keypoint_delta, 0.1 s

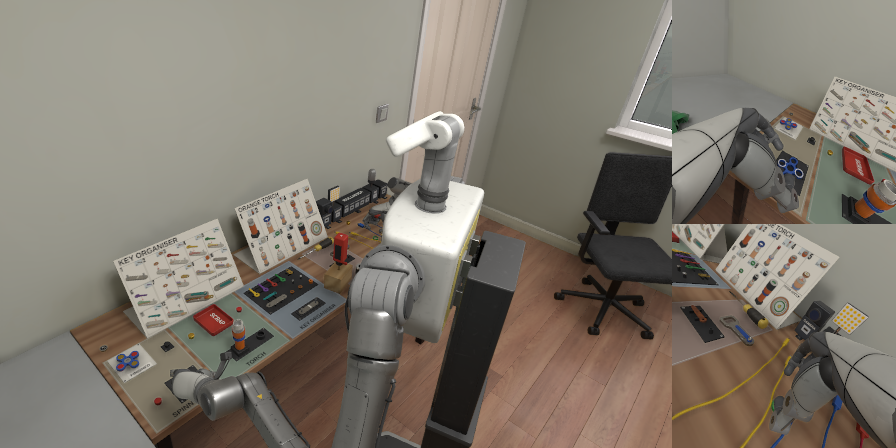R 226 1098 1696, -8 99 -12, -94 -4 34, 21, tips 15 25 122, 17 77 123, 7 47 80, -11 43 71. L -318 1000 814, 1 65 76, 100 0 -2, 24, tips 15 -23 122, 17 -79 124, 7 -47 80, -11 -43 71. Base. Camera 1152, 3 53 85, 100 -5 0

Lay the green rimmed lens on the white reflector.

R503519499515503523507503525t500500500i500500500m500500500r500500500 L500500500495501500504501500t500501500i500500500m500500500r500500499 B500500500
